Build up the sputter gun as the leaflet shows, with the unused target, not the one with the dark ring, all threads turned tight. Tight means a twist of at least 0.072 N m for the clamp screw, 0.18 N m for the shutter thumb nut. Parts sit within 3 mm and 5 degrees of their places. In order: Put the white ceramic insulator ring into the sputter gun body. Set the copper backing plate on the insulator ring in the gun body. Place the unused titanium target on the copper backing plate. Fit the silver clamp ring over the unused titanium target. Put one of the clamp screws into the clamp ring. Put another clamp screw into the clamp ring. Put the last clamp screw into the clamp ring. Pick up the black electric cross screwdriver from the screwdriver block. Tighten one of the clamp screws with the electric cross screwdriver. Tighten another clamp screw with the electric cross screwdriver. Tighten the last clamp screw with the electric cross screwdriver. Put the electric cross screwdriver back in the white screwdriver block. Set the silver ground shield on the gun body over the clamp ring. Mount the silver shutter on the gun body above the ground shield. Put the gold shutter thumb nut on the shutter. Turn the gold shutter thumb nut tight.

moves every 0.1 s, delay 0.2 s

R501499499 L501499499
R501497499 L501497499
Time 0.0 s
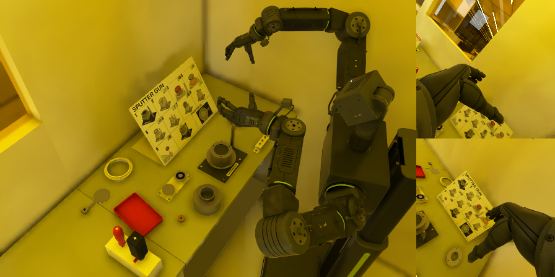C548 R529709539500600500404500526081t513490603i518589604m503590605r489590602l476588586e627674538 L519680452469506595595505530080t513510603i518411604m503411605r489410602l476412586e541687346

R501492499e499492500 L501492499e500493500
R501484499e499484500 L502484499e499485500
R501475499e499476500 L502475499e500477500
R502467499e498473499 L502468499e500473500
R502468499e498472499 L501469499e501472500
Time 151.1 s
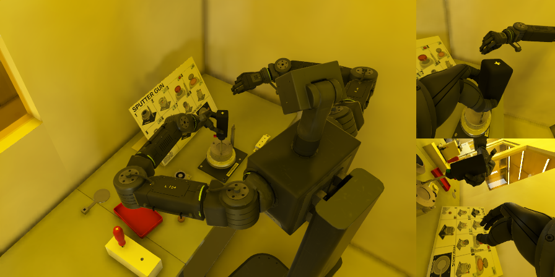C548 R528743532437575519428453448016t513525605i519554605m506554605r492534555l483532550e637710506 L511745484577563494492499400036t514485604i520436605m506436605r491464547l482465543e447713394

hold
hold
Lt498469490i499518496
Lt496468489m500511497
hold
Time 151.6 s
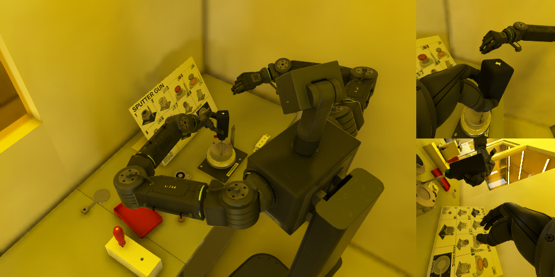C548 R528743532437575519428453448016t513525605i519554605m506554605r492534555l483532550e637710506 L511745484577564494493499400036t516485605i519436605m505437604r491464547l482465543e447713394

Lt494467489m500509499
hold
Lt493467489i499516497
hold
hold
Lt492467489
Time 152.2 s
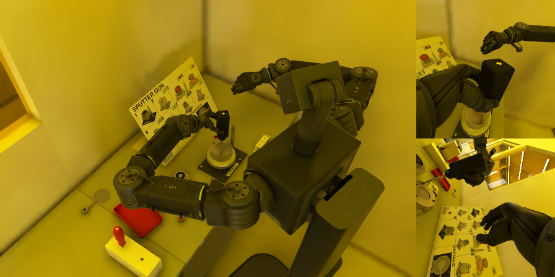C548 R528743532437575519428453448016t513525605i519554605m506554605r492534555l483532550e637710506 L511745484577564496494500400036t517486605i520436605m506438604r491464547l482465543e446713394

hold
hold
Lt491467489m500509498
hold
hold
Lt490467488
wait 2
L500496497t489469489i500515497m500508498
L500491497499502501500t489471490i500514498m500507499
L500491497499499501500t489472491
L499492497500495500500t491474492i500514498m500507499
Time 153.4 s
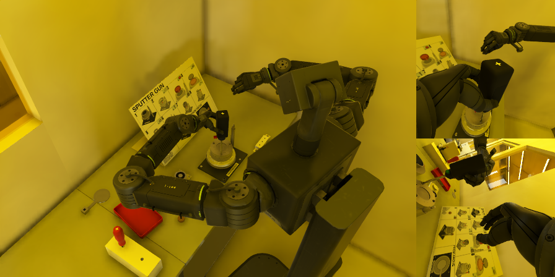C548 R528743532437575519428453448016t513525605i519554605m506554605r492534555l483532550e637710506 L511745484577564495495499400036t515486605i520436605m506438604r491464547l482465543e446712394

L499493496501491500500
L498493496501487500500t493475492i501513497e496475496
L498494496501486501500e496471496
L498494496501486500500t496476493i500513498e497470497
L499494496501489500500t498476494i500512498
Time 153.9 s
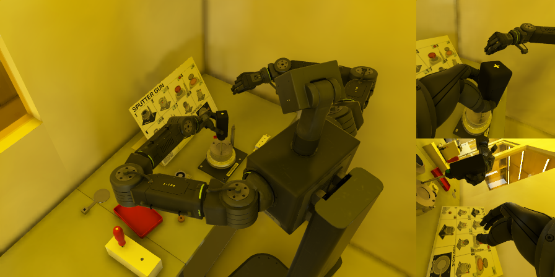C548 R528743532437575519428453448016t513525605i519554605m506554605r492534555l483532550e638710506 L511744484577564502505497400037t509486605i520436606m505436605r491464547l482465543e445707392

L500494497502492500500t501476494
L502490499t503477494m500509497
L504485502502501500500
L510487510502507500500t506477495m500510497e506486518
L516494519502513500500t510478495i498511498m499511497
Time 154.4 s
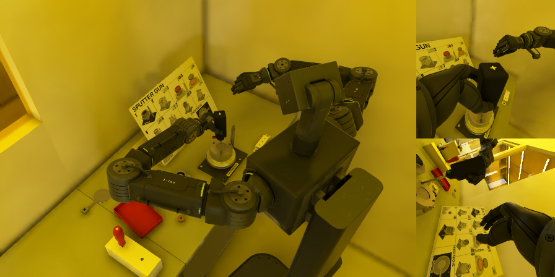C548 R528743532437575519428453448016t513525605i519554605m506554605r492534555l483532550e638710506 L510743484575564515522498402036t504485604i521436606m506435606r491464547l482465543e444700391

L521499528503518501500t512478496
L523500531504520500500
L520502525503517500500t510477494
L515503517503513499500
L509502507
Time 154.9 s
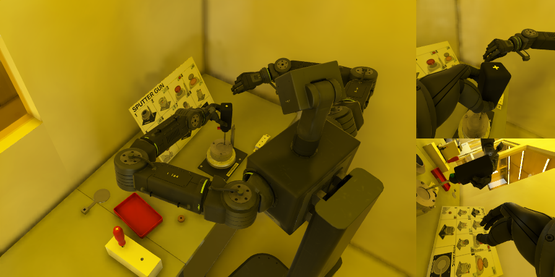C548 R528743532437575519428453448016t513525605i519554605m506554605r492534555l483532550e637710506 L516740492576564503504501400036t507485604i521436606m506436605r491464547l482465543e448702402

Lt507477494i498513497m499509497
hold
hold
hold
L500499499
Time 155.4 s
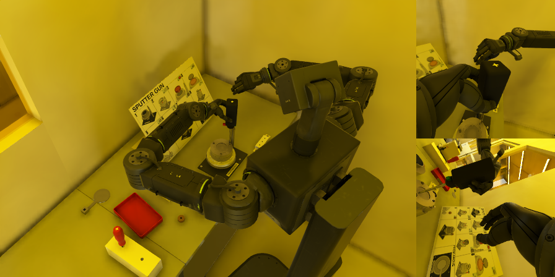C548 R528743532437575519428453448016t513525605i519554605m506554605r492534555l483532550e638710506 L520741497577564496492503400037t511485604i521435606m505436605r491464547l482465543e452709408

hold
hold
hold
L500498496503500500500t506476494i498514497
L501499495505500500500
L501501495
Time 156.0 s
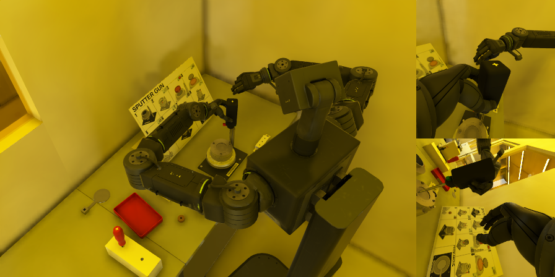C548 R528743532437575519428453448016t513525605i519554605m506554605r492534555l483532550e638710506 L520742497577564496493503400037t512485604i521435606m505436605r491464547l482465543e452710408

L501503497
L500505498
L500505499
hold
L500501498
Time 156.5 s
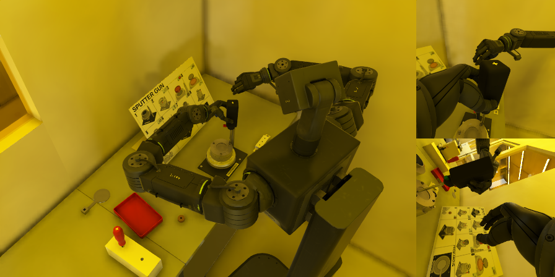C548 R528743532437575519428453448016t513525605i519554605m506554605r492534555l483532550e638710506 L521743496577564499492507401037t513485604i520435606m505436605r491464547l482465543e451711407

hold
hold
hold
Lt503476494m500508498
hold
hold
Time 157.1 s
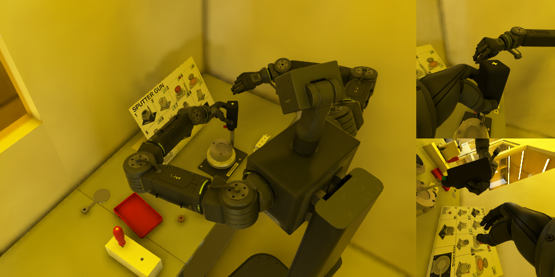C548 R528743532437575519428453448016t513525605i519554605m506554605r492534555l483532550e638710506 L521744496577564499493507401037t514485604i520435606m505436605r491464547l482465543e451712406

L500494498
L500490498
L500490498
hold
hold
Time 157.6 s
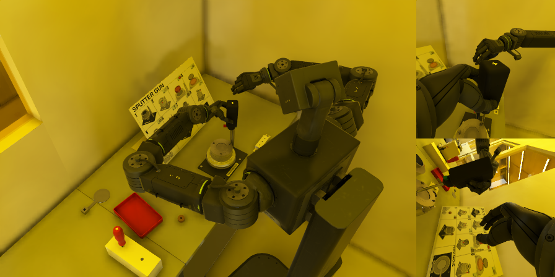C548 R528743532437575519428453448016t513525605i519554605m506554605r492534555l483532550e638710506 L521743496577564499492507401037t513485604i520435606m505436605r491464547l482465543e451711407

hold
hold
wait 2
L499498500
L499498502
L499498503
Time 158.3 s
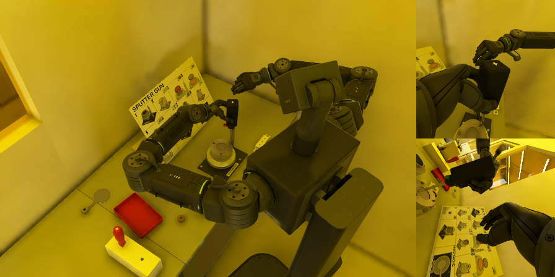C548 R528743532437575519428453448016t513525605i519554605m506554605r492534555l483532550e638710506 L521742496577564499493507401037t513485604i520435606m505436605r491464547l482465543e451711407

Le502499504
hold
hold
hold
hold
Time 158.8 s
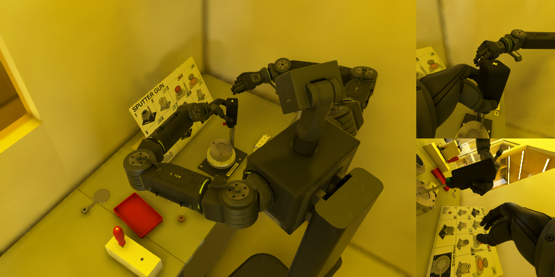C548 R528743532437575519428453448016t513525605i519554605m506554605r492534555l483532550e638710506 L520742498577564499493507401037t513485604i520435606m505436605r491464547l482465543e452710407

Lt503476494
hold
hold
L500501498
L500503497
L500506497
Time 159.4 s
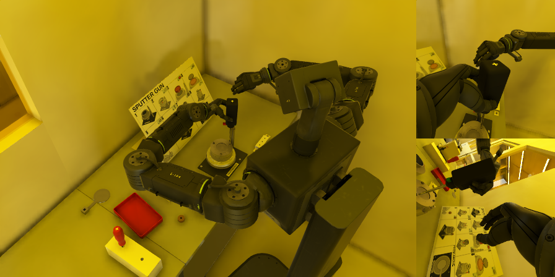C548 R528743532437575519428453448016t513525605i519554605m506554605r492534555l483532550e638710506 L520742497577564499493507401037t512485604i520435606m505436605r491464547l482465543e452710407

L500506498
L500504498
hold
hold
hold
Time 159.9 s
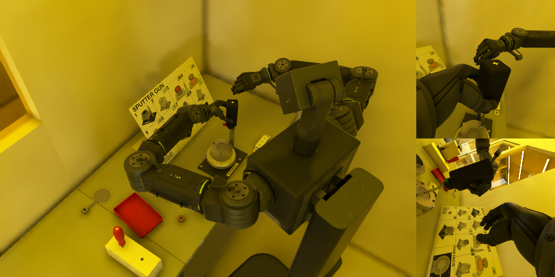C548 R528743532437575519428453448016t513525605i519554605m506554605r492534555l483532550e638710506 L520743497577564499493508401037t513485604i520435605m506436605r491464547l482465543e452712407

hold
hold
hold
hold
hold
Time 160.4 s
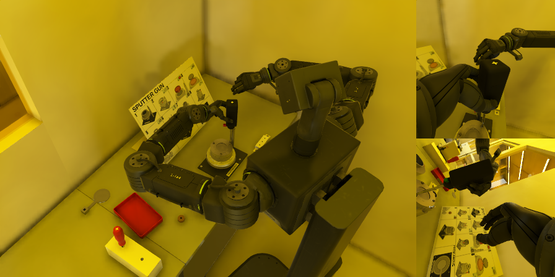C548 R528743532437575519428453448016t513525605i519554605m506554605r492534555l483532550e637710506 L520743497577564499493508401037t514485604i520435605m506436605r491464547l482465543e452712407

hold
Lt500477494
hold
hold
hold
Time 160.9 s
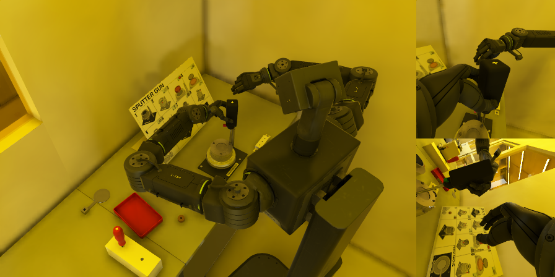C548 R528743532437575519428453448016t513525605i519554605m506554605r492534555l483532550e637710506 L520743497577564499493508401037t514485604i520435605m506436605r491464547l482465543e452712407

hold
hold
hold
hold
hold
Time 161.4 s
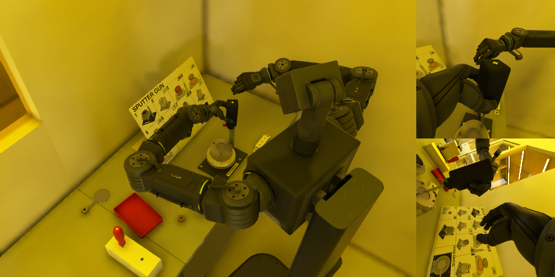C548 R528743532437575519428453448016t513525605i519554605m506554605r492534555l483532550e637710506 L520743497577564499493507401037t514485604i520435605m506436605r491464547l482465543e452712407

hold
hold
hold
hold
hold
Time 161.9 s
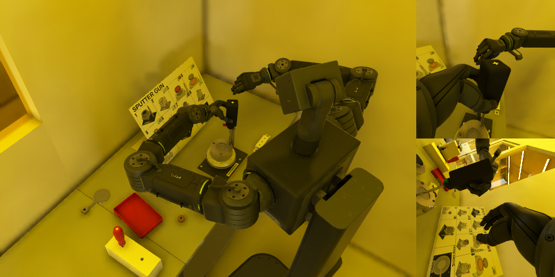C548 R528743532437575519428453448016t513525605i519554605m506554605r492534555l483532550e637710506 L520743497577564499493508401037t513485604i520435605m506436605r491464547l482465543e452712407

hold
hold
hold
hold
hold
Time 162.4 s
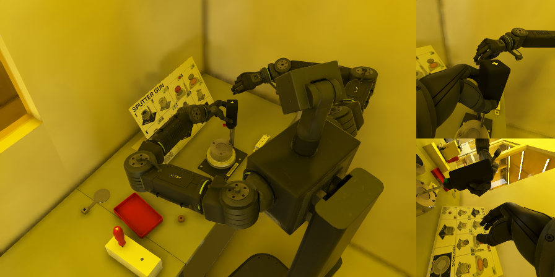C548 R528743532437575519428453448016t513525605i519554605m506554605r492534555l483532550e637710506 L520743497577564499493508401037t513485604i520435605m506436605r491464547l482465543e452712407

hold
hold
hold
hold
hold
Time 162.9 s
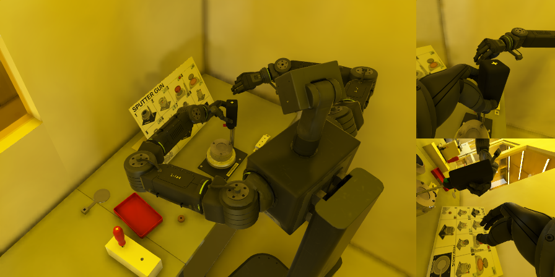C548 R528743532437575519428453448016t513525605i519554605m506554605r492534555l483532550e637710506 L520743497577564499493508401037t513485604i520435605m506436605r491464547l482465543e452712407

hold
hold
hold
hold
hold
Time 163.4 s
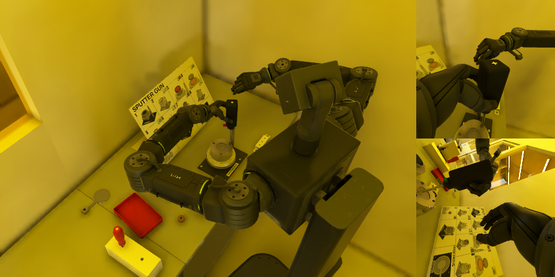C548 R528743532437575519428453448016t513525605i519554605m506554605r492534555l483532550e637710506 L520743497577564499493507401037t513485604i520435605m506436605r491464547l482465543e452712407

hold
hold
L500496498
L500493498
hold
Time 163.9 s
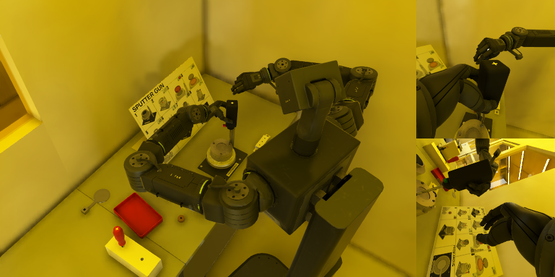C548 R528743532437575519428453448016t513525605i519554605m506554605r492534555l483532550e638710506 L520744497577564499493507401037t512485604i520435605m505436605r491464547l482465543e452712407

hold
L500497498
hold
Lt505477495
hold
hold
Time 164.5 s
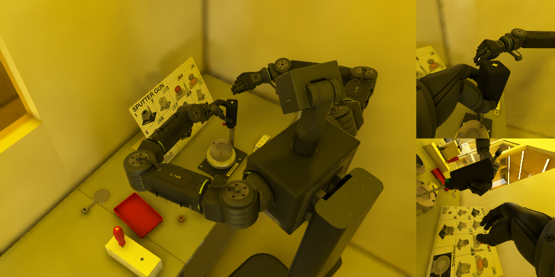C548 R528743532437575519428453448016t513525605i519554605m506554605r492534555l483532550e638710506 L520742497577564499493507401037t510485604i520435605m505436605r491464547l482465543e452711407

L501497497
L501496496
L501496494t506477494
L500497494
hold
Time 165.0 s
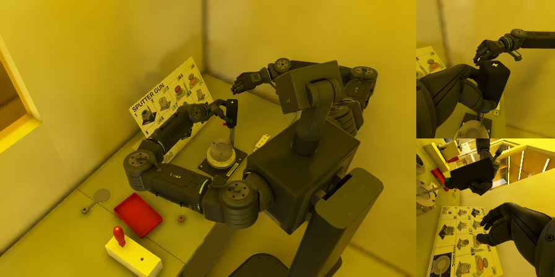C548 R528743532437575519428453448016t513525605i519554605m506554605r492534555l483532550e638710506 L520742497577564499493507401037t511485605i520435605m505436605r491464547l482465543e452711407

L499499496
hold
hold
L500498498
hold
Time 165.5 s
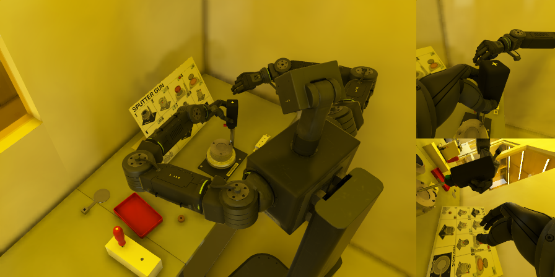C548 R528743532437575519428453448016t513525605i519554605m506554605r492534555l483532550e638710506 L520742496577564499493507401037t513485605i520435605m505436605r491464547l482465543e451710406

hold
L499499501
L498499503
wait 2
L500498499
hold
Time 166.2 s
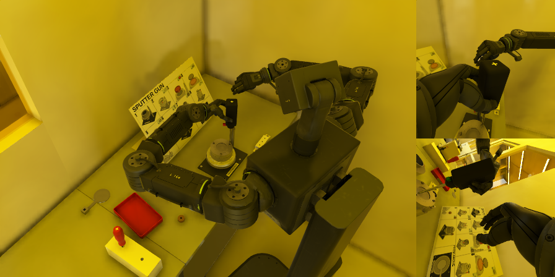C548 R528743532437575519428453448016t513525605i519554605m506554605r492534555l483532550e638710506 L520742497577564499492507401037t513485605i520435605m505436605r491464547l482465543e451711407

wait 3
L500501498
L499504498
L499507498
L499507497
hold
hold
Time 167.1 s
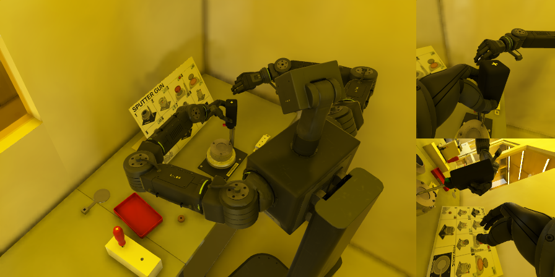C548 R528743532437575519428453448016t513525605i519554605m506554605r492534555l483532550e638710506 L520743497577564499492507401037t513485605i520435605m505436605r491464547l482465543e452712407

L500501498
Lt502477494i498515497
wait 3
L500502498t502471491i498519496m499512497
L500504497t502469490
Lm499513496
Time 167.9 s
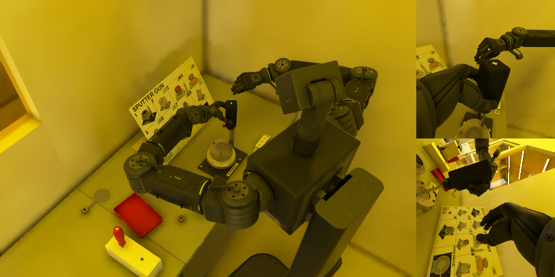C548 R528743532437575519428453448016t513525605i519554605m506554605r492534555l483532550e637710506 L520744497577564499493508401037t514485605i520435605m506436605r491464547l482465543e452713407

Li498520495
hold
L500504498
hold
hold
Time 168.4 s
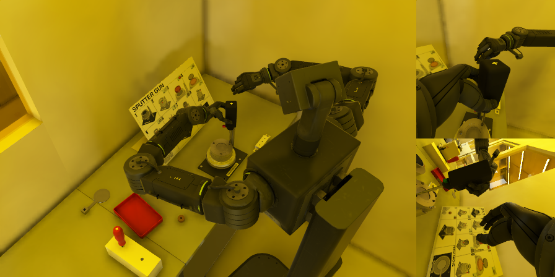C548 R528743532437575519428453448016t513525605i519554605m506554605r492534555l483532550e637710506 L520744497577564499493508401036t514485605i520435605m505436605r491464547l482465543e452713406

L501504498
hold
hold
L500504498
hold
